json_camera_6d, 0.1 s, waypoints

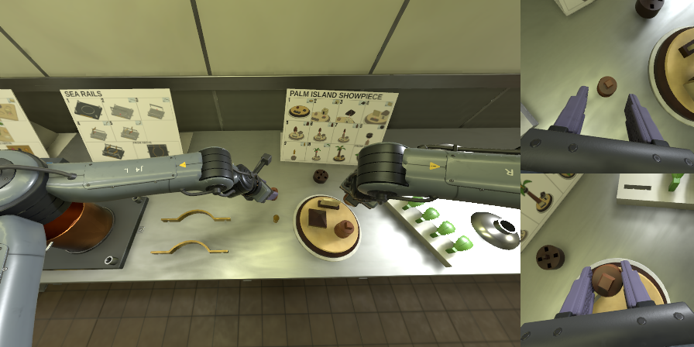R 306 67 559, 34 21 91, 69 60 -40, 38. L 27 57 614, 42 18 89, 64 64 -43, 52. Base. Camera 635, 0 -56 -83
{"right": {"position": [0.306, 0.067, 0.559], "rotation": [0.634, -0.771, -0.060, 0.692, 0.601, -0.399], "gripper": 0.038}, "left": {"position": [0.027, 0.057, 0.614], "rotation": [0.645, -0.750, -0.149, 0.641, 0.636, -0.429], "gripper": 0.052}, "base": [0.000, 0.000, 0.000]}

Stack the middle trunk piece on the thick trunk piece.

{"right": {"position": [0.287, 0.107, 0.510], "rotation": [0.736, -0.665, -0.127, 0.545, 0.694, -0.471], "gripper": 0.032}, "left": {"position": [0.027, 0.057, 0.614], "rotation": [0.651, -0.744, -0.152, 0.630, 0.641, -0.438], "gripper": 0.052}, "base": [0.000, 0.000, 0.000]}
